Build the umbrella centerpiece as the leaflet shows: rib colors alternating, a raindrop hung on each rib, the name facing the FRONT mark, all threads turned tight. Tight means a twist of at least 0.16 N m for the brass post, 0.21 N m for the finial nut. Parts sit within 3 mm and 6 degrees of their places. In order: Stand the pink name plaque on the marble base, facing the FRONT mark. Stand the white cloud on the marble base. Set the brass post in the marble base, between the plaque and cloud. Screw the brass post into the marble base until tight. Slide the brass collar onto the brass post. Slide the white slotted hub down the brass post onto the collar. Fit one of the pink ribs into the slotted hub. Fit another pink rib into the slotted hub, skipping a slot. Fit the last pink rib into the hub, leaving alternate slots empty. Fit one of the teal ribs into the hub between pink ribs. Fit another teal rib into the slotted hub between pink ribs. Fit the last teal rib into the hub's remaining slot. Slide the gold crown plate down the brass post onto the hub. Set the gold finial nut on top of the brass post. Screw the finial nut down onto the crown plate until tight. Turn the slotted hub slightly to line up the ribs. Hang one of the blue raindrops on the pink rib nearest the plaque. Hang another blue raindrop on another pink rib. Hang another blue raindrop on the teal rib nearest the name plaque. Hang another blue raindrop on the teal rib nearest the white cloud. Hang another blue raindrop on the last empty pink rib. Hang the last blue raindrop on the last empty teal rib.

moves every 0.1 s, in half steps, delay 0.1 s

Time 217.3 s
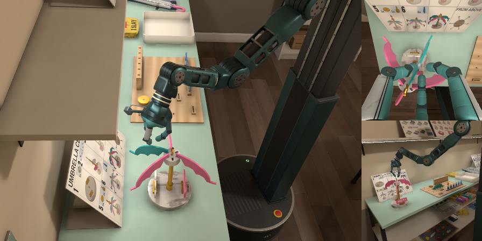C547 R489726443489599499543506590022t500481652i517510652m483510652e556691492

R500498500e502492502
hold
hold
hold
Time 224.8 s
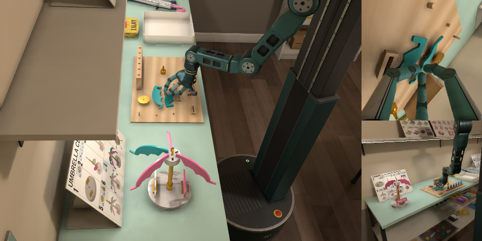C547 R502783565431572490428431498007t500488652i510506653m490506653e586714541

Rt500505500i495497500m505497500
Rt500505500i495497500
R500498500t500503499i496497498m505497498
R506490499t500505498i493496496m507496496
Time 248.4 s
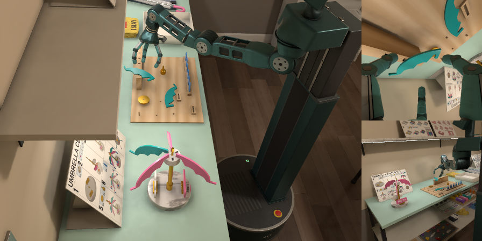C547 R474759590481582446514448416099t500438653i548528653m451528653e542715572

R532526506432554518500t500508500i490494500m510494500
R532530506432554518500t500509500i490494500m510494500
R530534503431554520500t500508500i489494500m511494500
R528538501431554520500t500511500i489494500m511494500
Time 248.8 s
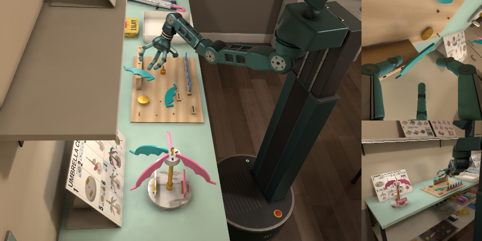C547 R479763591447546429496415447075t500448653i536521653m463521653e556734579

R526538501436550519500t500512500i489494500m511494500
R522534500444544517500t500512500i489494500m511494500
R516526499461532511500t500512500i489494500m511493500
R511518498476520508500t500513500i495497500m505497500
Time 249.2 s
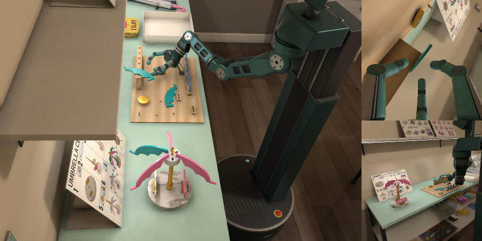C547 R483770592419508441497400491047t500461653i524514653m475514653e572755574

R504508499489508504500t500513500i495497500m505497500
R502504500496502501500t500513500
Rt500502499i494497498m507496498
Rt500503498i492495496m509495496
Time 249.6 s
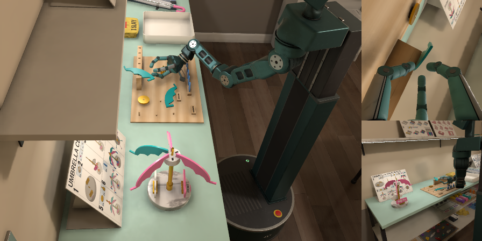C547 R485772592414499449500400502026t500477653i517510653m482510653e576759571

R494500497t500502499i499499499m502499499
R480500486502500500500t500504501i503502501m497502501
R467498478504500501500
R465498478
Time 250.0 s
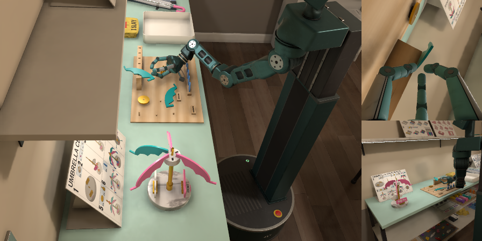C547 R483772591414499448500400502017t500480652i513508651m487508651e575759571

R471500483
R476500486
R482500489
R489500494
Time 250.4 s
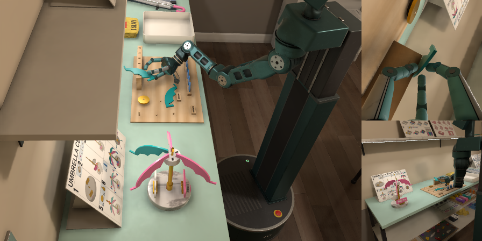C547 R477771587414499448501400501021t500481653i516509652m484509652e572758570

R496500497
hold
hold
Rt500504500i497498500m503498500
Rt500506500i496498500m504498500
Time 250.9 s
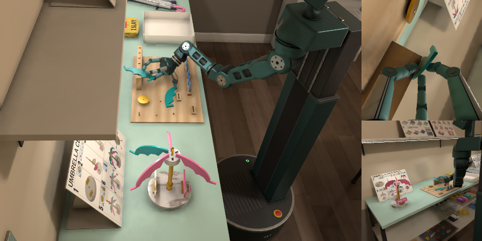C547 R475771586414499448501400501021t500481653i516509652m484509652e571758569

Rt500506500i496498500m504497500
Rt500506500i496497500m505497500
Rt500501499i496497500m505497500
R500500500i495497500m501500500
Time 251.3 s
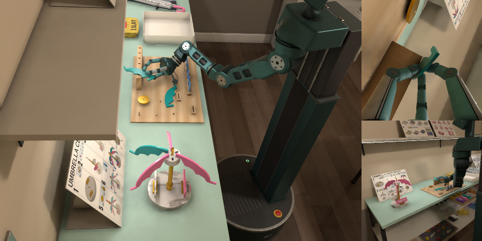C547 R475771586414499448501400501012t500487653i513507653m487507653e571758569

Ri494497499
Ri494497499
Rt500505498i495497497m506496497
Rt500512494i488493492m514492492
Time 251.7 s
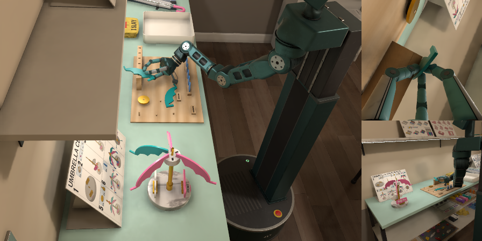C547 R475772587414499448501400501009t500485653i509505653m489507653e571758569

Rt500518490i481489486m521488486
Rt500519490i481489486
R500496500t500519490m516490489
R500488500i483489487
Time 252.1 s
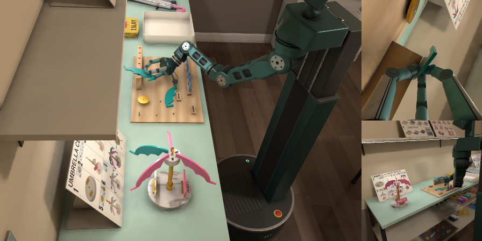C547 R475771587414499448501400501002t500486652i506503651m494504650e571758569

R500474500t500518491i484489488
R500454500i484489488m515490490
R500442500t500518490i484489488m515490490
R500446500i484488488m515490490
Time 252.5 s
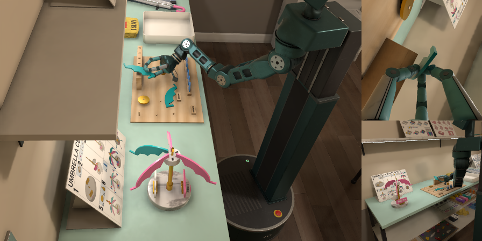C547 R475767587414499449500400501002t500487653i506503651m494504650e571757570

R500464498i484488488m515490489
R500482498i484488488m515489489
Ri485488488m514489489
Ri485488488m514489490
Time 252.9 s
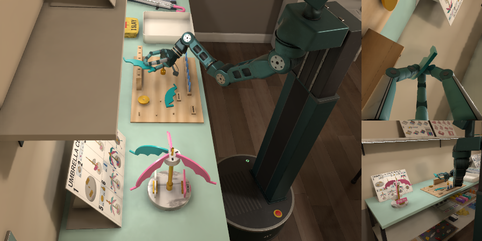C547 R475759586414499449500400500002t500487652i506503651m494504651e570756570

Ri485487488m514489490
R500496500502500502500i485487488m514489490
R500482500505500505500i485487488m514488489
R497464493512498510500i486487488m514488489
R490434476525492517500t500519489i486486488m514488489
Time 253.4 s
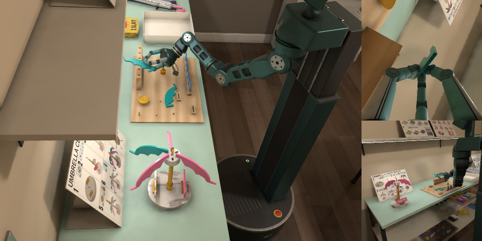C547 R475757586414499448502400499002t500487652i506503651m494504651e570756570

R481412456537486521500i486486488m513488489
R472402430546480524500t500518490i482489486m518490487
R465408409552476526500
R462422392553472522500
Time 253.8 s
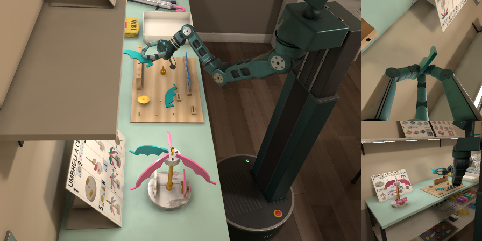C547 R472741578419501441517404476001t500487652i506503651m494504650e566754569

R466430384553470522500
R471440379551470519500
R475448376549472519500
R480452373547472519500
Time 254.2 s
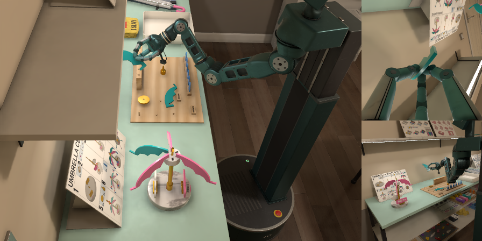C547 R466727555432514428538423449001t500487652i506503651m494503650e555748562

R485458369545470520500
R491462366545470520500
R497464365543472520500
R504466365542472518500
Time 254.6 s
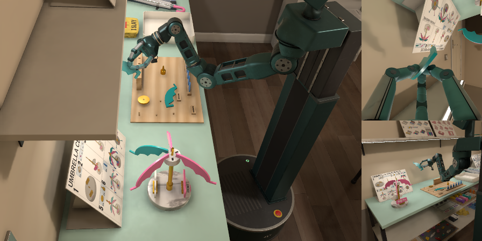C547 R463719528444531423559449437001t500487652i506503651m494503650e545743549

R510468366540472517500
R518470365537472519500
R524474366535474518500
R530474367535474518500
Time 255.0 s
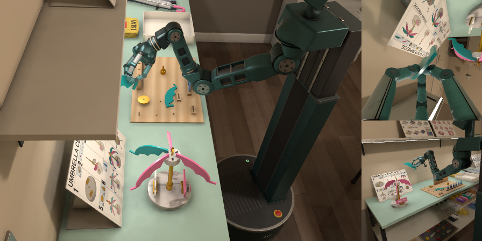C547 R465713500455547424576476440001t500487652i506503651m494503650e538738532

R536476368534474516500
R541478369532474516500
R547480370532474514500
R553484371532474512500
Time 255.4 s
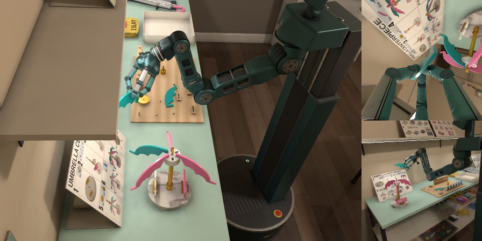C547 R472708474462559429588499452001t500487652i506503651m494503650e537733512

R559486374532472512500
R564492377533472510500
R570496380533474506500
R575506383536474502500
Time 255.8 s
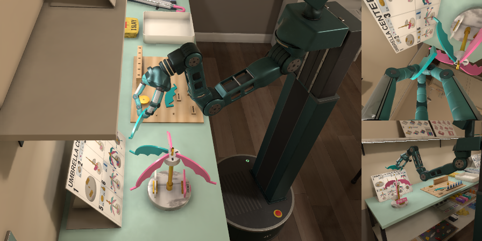C547 R484706448469572438595515471001t500487652i506503651m494503650e542728491

R579516388541472499500
R577536396546472494500
R571554409549476486500
R554574434549482478500
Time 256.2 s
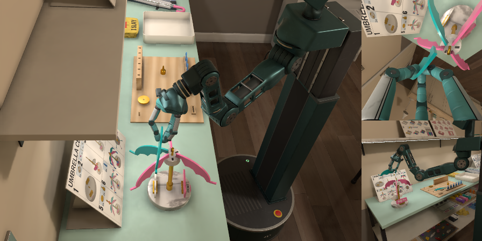C547 R500710426480588457598519495001t500487652i506503651m494503650e552721471

R535580462545488474500
R517568485530494479500
R507546497517498487500
R502524502
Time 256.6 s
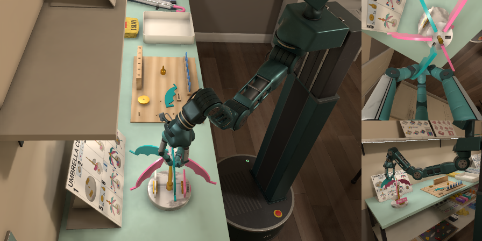C547 R509725417498599485600503508001t500487652i506503651m494503650e558715463

hold
hold
hold
hold
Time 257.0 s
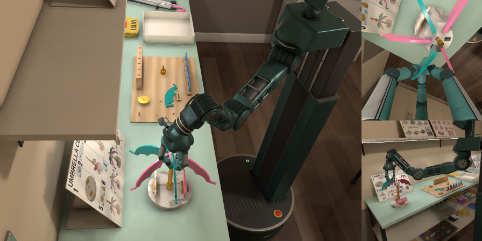C547 R509728417501599487600500509001t500487652i506503651m494503650e558715463

hold
R498498500
hold
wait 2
R502504500500498500500
